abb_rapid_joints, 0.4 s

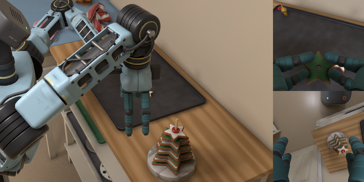R joints -17 145 50 74 140 -115 -60, 398 -257 370, 0 0 -100, 0 100 0, 112, tips 19 -66 131, 19 66 131, -19 66 131, -19 -66 131. L joints 120 65 -113 136 -124 100 17, 461 312 109, 56 49 -67, 66 -75 0, 13, tips 19 15 107, 19 -13 105, -19 -25 110, -19 25 110. Torso joints 552. Base. Camera 310 -882 912, 12 78 -61, 99 -12 4
T_ROB_R: MoveAbsJ [-17.0,145.3,49.6,74.4,140.4,-115.3,-60.2], vmax, fine, tool0;
T_ROB_R: g_MoveTo 111.7;
T_ROB_R: Set_thumb [18.6,-65.8,131.2];
T_ROB_R: Set_index [18.6,65.7,131.2];
T_ROB_R: Set_middle [-18.6,65.7,131.2];
T_ROB_R: Set_ring [-18.6,-65.7,131.2];
T_ROB_L: MoveAbsJ [120.0,65.2,-112.8,136.2,-123.8,100.4,17.0], vmax, fine, tool0;
T_ROB_L: g_MoveTo 12.5;
T_ROB_L: Set_thumb [18.6,15.4,106.5];
T_ROB_L: Set_index [18.6,-13.4,105.5];
T_ROB_L: Set_middle [-18.6,-24.7,109.9];
T_ROB_L: Set_ring [-18.6,24.6,109.8];
Set_torso [551.5];
Set_base [0.0,0.0,0.0];

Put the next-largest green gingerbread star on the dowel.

T_ROB_R: MoveAbsJ [-17.0,145.1,49.6,74.7,140.4,-115.2,-60.1], vmax, fine, tool0;
T_ROB_L: MoveAbsJ [121.5,49.2,-104.6,130.4,-115.6,92.8,10.1], vmax, fine, tool0;
T_ROB_L: Set_thumb [18.6,15.0,106.4];
T_ROB_L: Set_index [18.6,-13.3,105.6];
T_ROB_L: Set_middle [-18.6,-17.7,106.9];
T_ROB_L: Set_ring [-18.6,17.7,107.0];
